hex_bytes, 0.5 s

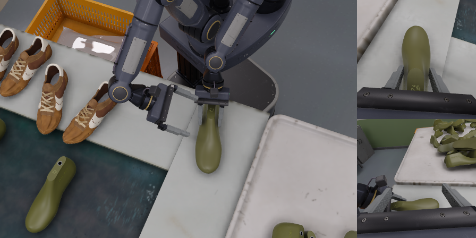R -22 1287 632, 88 44 -19, -22 3 -97, 110. L 45 1464 695, -7 79 -61, -99 0 12, 54. Camera 1534, -4 90 43, 100 4 0

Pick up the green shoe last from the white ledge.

7DC7F681A8137DD7E812A84D7FD7AB7FE7F8801990
